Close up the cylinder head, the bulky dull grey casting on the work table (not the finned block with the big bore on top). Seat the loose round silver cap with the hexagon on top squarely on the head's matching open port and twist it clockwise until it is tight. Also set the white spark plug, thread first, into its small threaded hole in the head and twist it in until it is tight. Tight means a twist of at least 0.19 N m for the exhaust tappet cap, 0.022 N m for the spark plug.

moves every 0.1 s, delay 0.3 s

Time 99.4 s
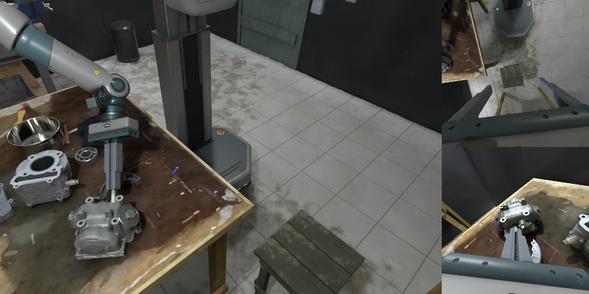C542 R430643365507560420417547528004e364543422 L562549420500600500576500565128e597495497

R501499501504541447500
R501498501504540447500
R501498501504540447500
R501498501504540447500
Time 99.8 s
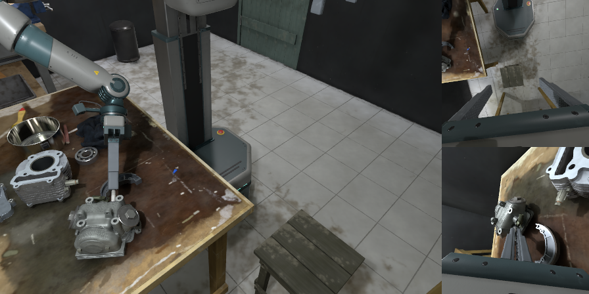C542 R430643365507560421483579559004e364544422 L562549420500600500576500565128e597495497

R501498501504540447500
R500498501504540447500
R500498500505540447500
R500498500505540447500
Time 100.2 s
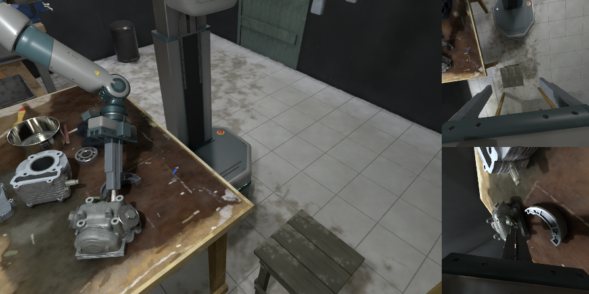C542 R431643365507560420551567555004e364544422 L562549420500600500576500565128e597495497

R500498500504540447500
R500498500504541447500
R500498500503538450500
R500498500502527465500
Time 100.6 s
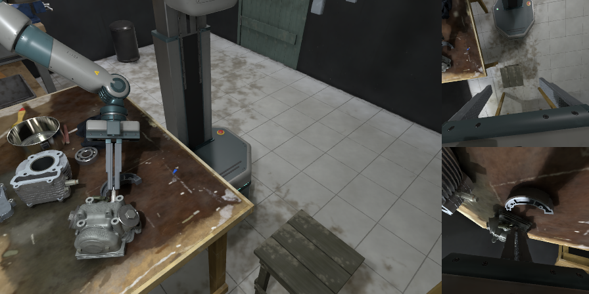C542 R431643365507561421599506513004e364544422 L562549420500600500576500565128e597495497

hold
R499498500500504495500
hold
hold
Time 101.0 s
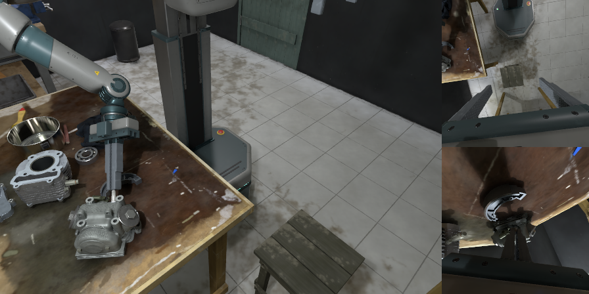C542 R431643365507561421589461478004e364544422 L562549420500600500576500565128e597495497

R499497501499499501510
R499497501499497505508
R499497501498485520500
R499497501496473536500
R500497501495463548500
